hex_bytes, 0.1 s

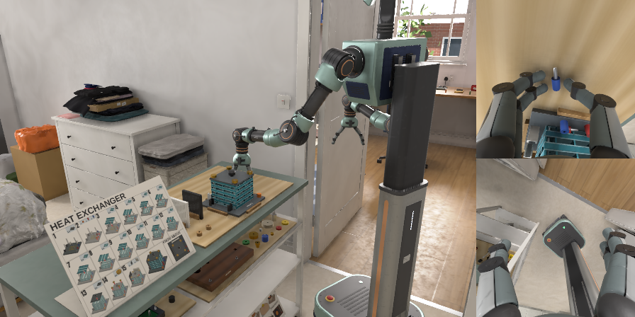R 588 632 1995, 0 100 -1, 99 0 -13, 126, tips 0 -80 143, 12 78 144, -12 79 144. L -3 731 1716, -3 100 -8, 93 0 -37, 26, tips 0 21 146, 12 -24 147, -12 -20 147. Base. Camera 759, -1 33 94, 100 3 0

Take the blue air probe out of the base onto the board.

8008008008008008000008008008008008008008008008007F980579F800800800CB38008008008008117F9800800800800800800
